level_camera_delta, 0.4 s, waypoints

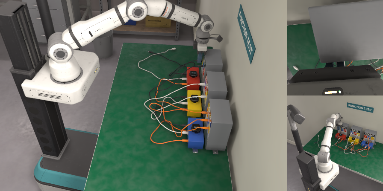R 304 965 1333, 0 100 0, -9 0 -100, 9. Base. Camera 1090, 0 68 73, 100 0 0

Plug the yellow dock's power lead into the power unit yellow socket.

R516500500500500497491 B500500500
